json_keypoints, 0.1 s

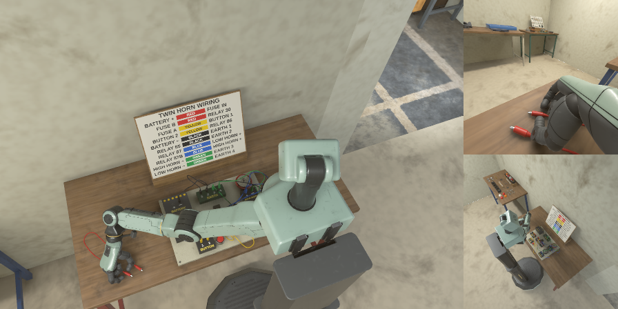R 270 530 -1, -38 -27 -88, -58 82 0, 9, tips 22 36 129, 23 77 130, 8 52 89, -14 49 80. Base. Camera -294 327 1574, 51 -22 -83, -35 -93 3
{"arm": {"points": [315.7, 563.1, 105.2, 278.2, 518.3, -0.6, 261.3, 542.2, -0.7], "thumb": [22.2, 36.0, 128.6], "index": [23.4, 76.7, 130.3], "middle": [8.3, 52.0, 88.9], "ring": [-13.6, 48.7, 79.6]}, "base": [0.0, 0.0, 0.000]}

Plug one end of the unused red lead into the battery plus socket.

{"arm": {"points": [315.7, 563.2, 101.3, 278.2, 518.6, -4.7, 261.4, 542.4, -4.7], "thumb": [21.6, 35.5, 128.6], "index": [22.8, 76.5, 131.2], "middle": [8.3, 52.0, 89.1], "ring": [-13.6, 48.7, 79.7]}, "base": [0.1, 0.0, 0.000]}
